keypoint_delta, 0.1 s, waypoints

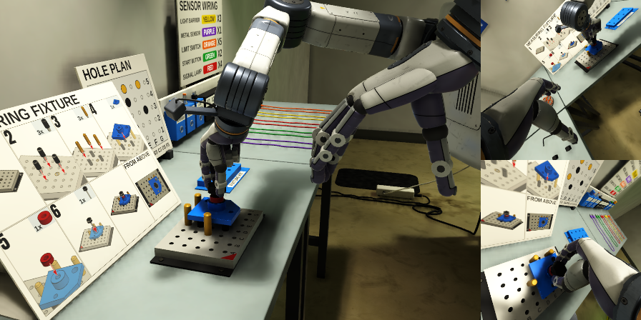R -49 317 767, -1 100 -1, -33 0 94, 28, tips 13 24 124, 23 66 125, 6 68 125, -10 43 56, -22 42 50. L 144 163 417, 0 100 0, 91 0 -43, 96, tips 15 12 123, 21 -106 124, 4 -106 125, -13 -107 122, -28 -104 102. Base. Camera 415, 0 33 94, 100 1 0

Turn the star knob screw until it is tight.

R499500500495500515510500490t504517496i499493498m500494498r500499500l501500500 L498500500503498501502500499 B500500500
